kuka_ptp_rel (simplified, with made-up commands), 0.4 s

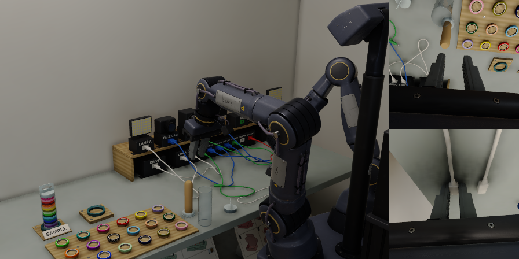R joints -27 33 -3 122 -53 67 154, 348 -205 816, 0 -58 -82, 100 1 0, 12. L joints -1 -18 3 108 -20 74 4, 338 290 1047, 31 -1 -95, 1 100 0, 25. Torso joints 399. Base. Camera -702 1105 1593, 74 -58 -34, -61 -79 0

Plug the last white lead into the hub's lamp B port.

R: PTP_REL {A1 -0.32, A2 -1.78, A3 0.27, A4 -0.45, A5 0.77, A6 1.65, A7 -1.76}
R: GRIP(0.0)
